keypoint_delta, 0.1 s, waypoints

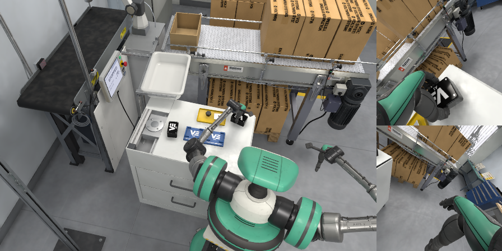R 657 1233 792, 0 100 0, 49 0 87, 96, tips 15 -12 123, 21 106 124, 4 106 125, -13 107 122, -28 104 102. L 332 1404 1211, 0 100 0, -54 0 -84, 55, tips 16 -10 124, 21 -81 125, 4 -81 125, -13 -81 122, -27 -86 110. Base. Camera 1433, 1 77 63, 100 -1 0

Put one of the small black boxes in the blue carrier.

R500500500 L500476500509501513491500488t499482498i500508499m500506499r500502500l499497499 B500499500
